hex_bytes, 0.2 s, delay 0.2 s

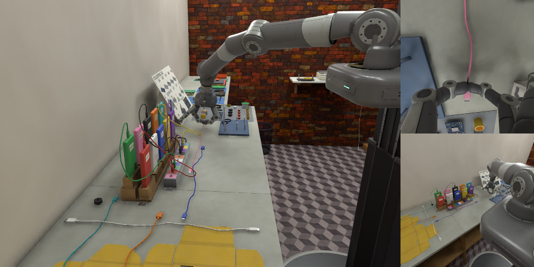R 17 508 1539, -5 99 9, -97 -7 23, 0, tips 0 -10 158, 30 126 156, 0 10 160, -30 123 158. Base. Camera 1338, 0 34 94, 100 1 0

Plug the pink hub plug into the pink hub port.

80E7D374F8077D77FCFFF800800800800800800800800800800800800800800800
